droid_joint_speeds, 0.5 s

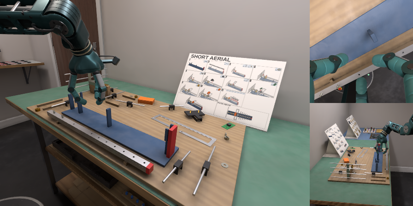R joints 57 28 64 40 -87 91, 398 -358 124, 4 -5 -100, -86 -50 -1, 42, tips 0 -32 152, 24 14 151, -24 14 151. Torso joints 830. Base. Camera 110 -785 315, 78 49 -38, 55 -83 5

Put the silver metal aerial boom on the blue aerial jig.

[0.17, -0.11, -0.03, -0.03, 0.33, 0.30, 0.66, 0.000, 0.000, 0.000, 0.000, 0.000, 0.000, 0.000, 0.000, 0.000, 0.000, 0.000, 0.000, 0.000]
